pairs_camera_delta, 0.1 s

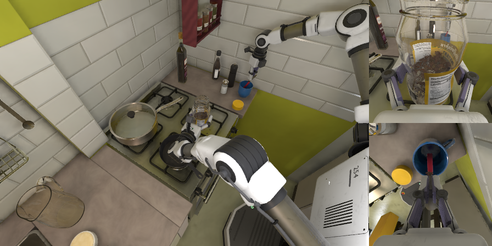R 387 -266 977, 2 61 79, 89 -37 26, 5. L 79 -39 779, 47 -69 55, 88 36 -30, 76. Camera 773, -2 -61 -80

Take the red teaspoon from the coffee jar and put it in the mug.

R: position x=+1 y=+17 z=+23 rotation rx=+0.2 ry=-0.1 rz=+0.0 grip=-2 | L: position x=+0 y=-1 z=-1 rotation rx=+0.1 ry=+0.0 rz=+0.0 grip=-10
